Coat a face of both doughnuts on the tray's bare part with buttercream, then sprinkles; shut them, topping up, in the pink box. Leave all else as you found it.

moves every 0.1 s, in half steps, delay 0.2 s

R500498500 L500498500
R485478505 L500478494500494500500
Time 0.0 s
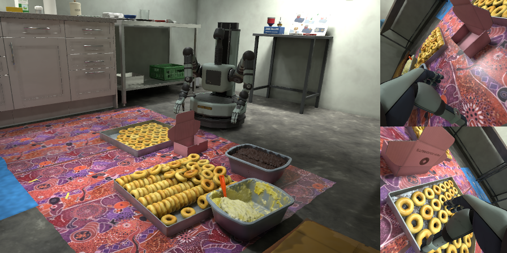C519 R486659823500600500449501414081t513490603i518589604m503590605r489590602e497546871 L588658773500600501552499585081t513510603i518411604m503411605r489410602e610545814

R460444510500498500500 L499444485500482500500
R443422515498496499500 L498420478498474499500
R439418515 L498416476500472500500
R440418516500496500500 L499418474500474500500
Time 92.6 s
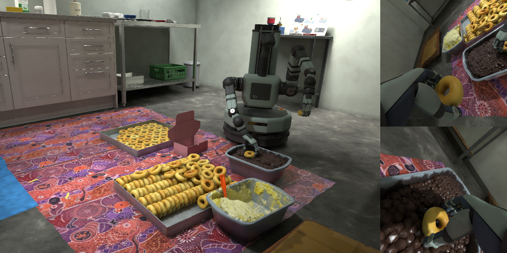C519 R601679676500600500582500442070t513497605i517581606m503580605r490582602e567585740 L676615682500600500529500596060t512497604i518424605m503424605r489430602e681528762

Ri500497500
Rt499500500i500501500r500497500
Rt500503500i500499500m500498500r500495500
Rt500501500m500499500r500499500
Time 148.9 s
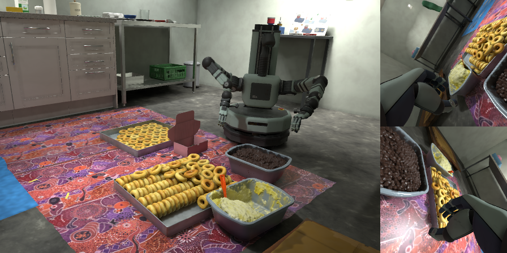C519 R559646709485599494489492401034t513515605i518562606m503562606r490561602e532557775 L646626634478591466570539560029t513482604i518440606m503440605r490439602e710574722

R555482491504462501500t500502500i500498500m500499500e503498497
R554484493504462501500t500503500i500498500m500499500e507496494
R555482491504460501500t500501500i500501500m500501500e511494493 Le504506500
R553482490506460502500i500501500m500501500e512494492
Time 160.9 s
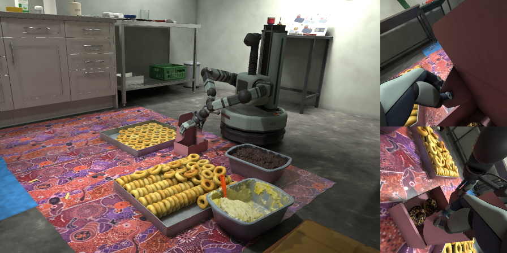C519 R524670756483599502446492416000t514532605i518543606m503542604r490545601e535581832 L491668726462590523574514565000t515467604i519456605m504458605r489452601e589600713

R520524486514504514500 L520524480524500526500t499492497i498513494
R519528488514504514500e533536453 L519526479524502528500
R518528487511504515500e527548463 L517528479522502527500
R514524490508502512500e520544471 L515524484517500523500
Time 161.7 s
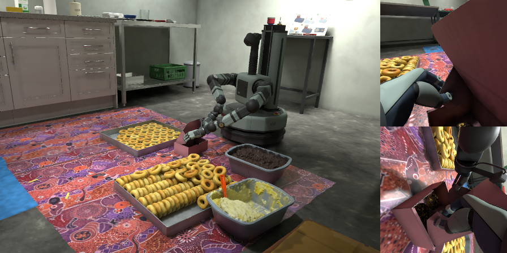C519 R530678752469594517440494421000t513533604i518543606m503543604r490545601e546592815 L496676721440565546568513572000t514467604i519456605m504458604r489452601e602613706

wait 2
Rt500508497i499497499
Rt500501500i500499500m500499500
Rt500499500i500501500m500501500r500501500
hold
Rt500500499i500502500m500502500r500502500
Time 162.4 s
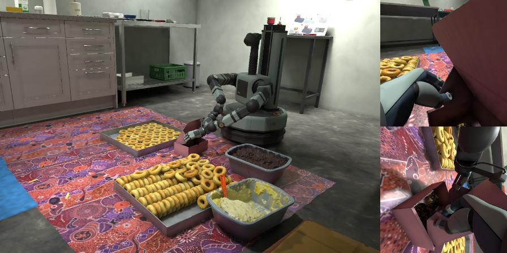C519 R530678752469593517440494420000t513532605i518543606m503543604r490545601e546592815 L496676721439565546569514572000t514467604i519456605m504458604r489452601e602614706

Rt500500499m500502500r500502500 Lt498491497i498513494m500502499
Rt500497499i500508501m500505500r500505500
Rt500495500i500513500m500506501r500506500
Rt500495500i500510500r500505501
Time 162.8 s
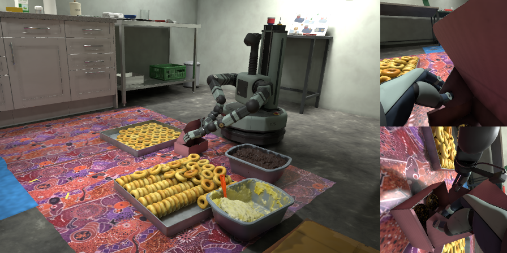C519 R530678752469594517440494420002t513529605i518543606m503545604r490546601e546592815 L496676721440565546569514571000t514467604i519457605m504458604r489452601e602614706

Rt499496500i500508500m500503501r500502501
Ri500501499
Rm500501500
R504500500500492500500t499497499i500501499m500504500r500504500
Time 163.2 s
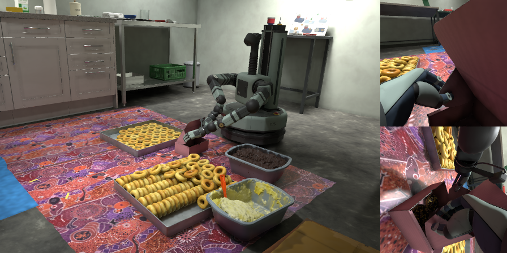C519 R530678752469594517440494420017t513523604i518554606m503551605r490552602e546592815 L496676721440565546569514571000t513468604i519458605m503458604r489452601e602614706

R514500497503478497500t500493499i500506500m500508500r500507500e483500517
R521500495506468496500t500489499i500510500m500510500r500509500e476502523
R522500493506464496500t500487499i500511500m500511500r500510500e480494525
R521500495503464497500t500490500i500511500m500511500r500511500e483488523
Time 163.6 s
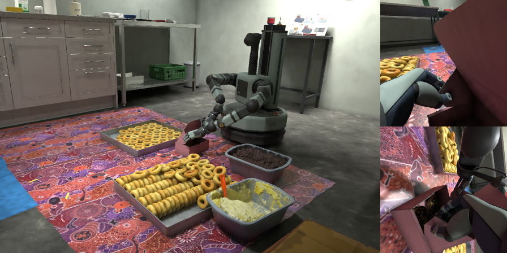C519 R531678752468594515448496415026t512518604i518556605m503556605r490557602e544592816 L496676721440565546569514571000t513468604i519458605m503458604r489452601e602613706

R519498501503464499500t500491501i500511500m500512500r500512500
R516498508504464501500t500492501i500511500m500512500r500512500
R511498515503464503500t500491501i500512500m500511500r500512500
R507496520502464505500t500490500i500512500m500511500r500511500
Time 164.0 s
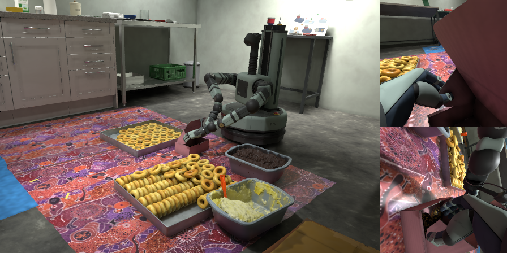C519 R536678751466594509473500404052t512505604i518570605m503570605r490570602e540590821 L496676721440565546569514571000t513468604i519458605m503458604r489452601e602613706

R507494522502464507500t500490499m500511500r500511500
R504494523501464509500t501492499i500509499m500511500r500510500
R503496525501464509500i500506499
R502496524502466511500e485488529 Lt501491497i498511495
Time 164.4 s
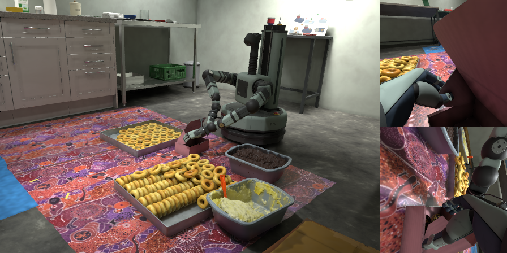C519 R537678755460592501499501400078t512493604i518584605m503584605r490585603e537585827 L496676721440565546569514571000t513468604i519458605m503458604r489452601e602614706

R502498522502466511500t500499500
R502498518501466513500
R498498516503466516500
R496500516503468516500 Lt499489496
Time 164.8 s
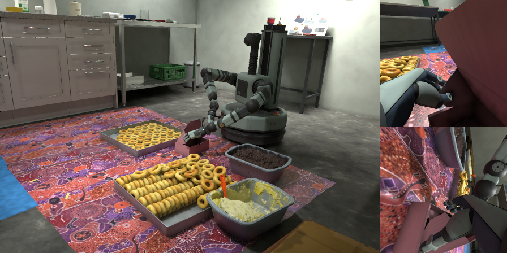C519 R537677759453588491525503403081t513489603i518589604m503590605r490590603e534582832 L496676722440565546569514571000t514469604i522459605m503458604r489452601e602613706

R495502513504470517500
R495504509504470519500
R493504506503470520500
R492504505504472523500
